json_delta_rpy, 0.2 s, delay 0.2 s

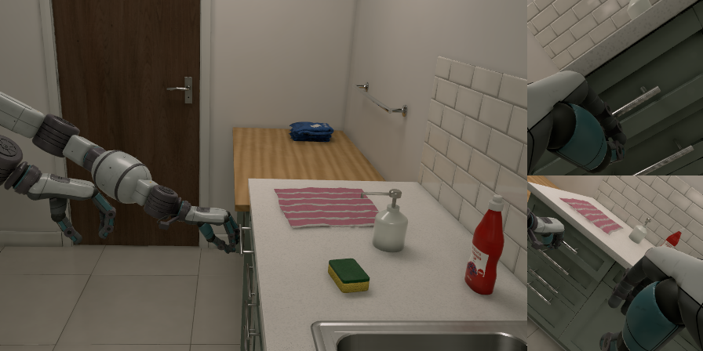R 593 -308 991, 25 2 -97, 96 8 25, 37, tips 21 29 153, 30 87 155, 5 87 155. L 968 -34 782, 48 -9 -87, -86 14 -49, 0, tips 21 -50 153, 30 -65 154, 6 -61 153. Base. Camera 721 -1386 1503, 23 91 -33, 97 -23 5

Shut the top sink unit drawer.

{"right": {"grip": 0.32}, "left": {"position": {"x": 7.4, "y": -1.3, "z": 0.1}}}
